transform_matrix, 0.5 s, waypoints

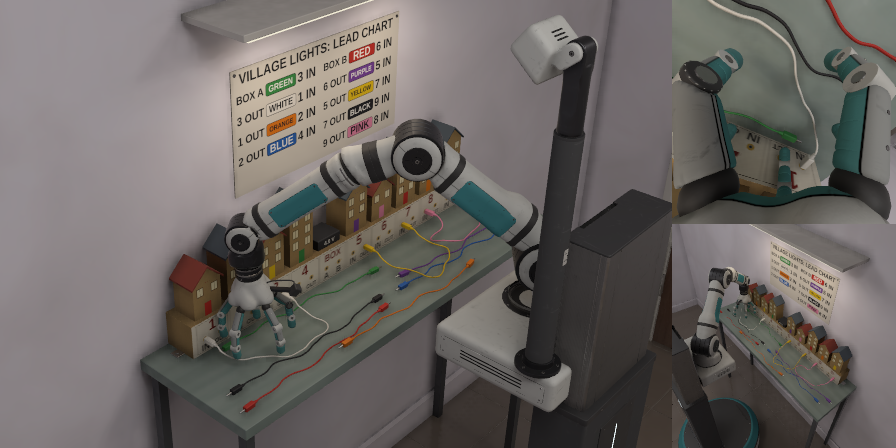R 523 376 907, -8 -5 -100, 40 91 -8, 140, tips 0 -79 147, 74 -24 147, 46 64 147, -44 63 148, -74 -24 147. Base. Camera -800 1597 2229, 58 -64 -50, -74 -67 1
matrix: -0.913 0.399 -0.084 0.523 0.404 0.913 -0.049 0.376 0.057 -0.079 -0.995 0.907; gripper: 0.140; thumb: 0.000 -0.079 0.147; index: 0.074 -0.024 0.147; middle: 0.046 0.064 0.147; ring: -0.044 0.063 0.148; little: -0.074 -0.024 0.147
base: 0.000 0.000 0.000

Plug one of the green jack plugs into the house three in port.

matrix: -0.912 0.402 -0.087 0.525 0.406 0.913 -0.042 0.375 0.063 -0.073 -0.995 0.889; gripper: 0.141; ring: -0.048 0.064 0.146
